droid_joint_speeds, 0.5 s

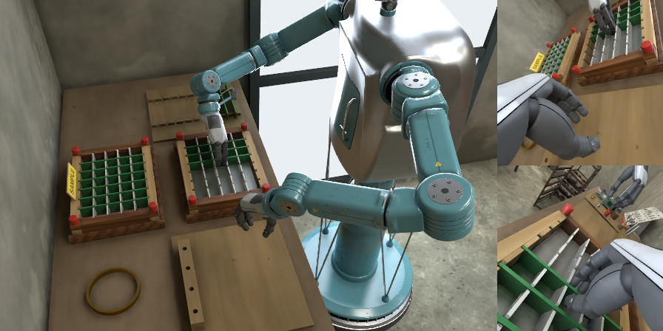R joints 56 16 -56 74 83 -70 -58, 484 -6 59, -1 10 -100, -12 99 10, 13, tips 15 33 125, 21 61 126, 4 61 126. L joints 87 86 -97 119 90 -39 -14, 413 333 138, 0 0 -100, -74 68 0, 33, tips 15 -23 124, 21 -71 125, 4 -71 126. Torso joints 319. Base. Camera 507 1091 1065, -7 -72 -69, -100 10 0

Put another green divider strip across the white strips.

[0.03, 0.37, 0.09, 0.48, 0.00, -0.03, 0.45, 0.87, 0.000, 0.000, 0.000, 0.000, 0.000, 0.000, 0.000, 0.000, 0.000, 0.00, 0.00, 0.00, 0.00, 0.00, 0.00, 0.00, 0.65, 0.000, 0.000, 0.000, 0.000, 0.000, 0.000, 0.000, 0.000, 0.000, 0.000, 0.000, 0.000, 0.000]
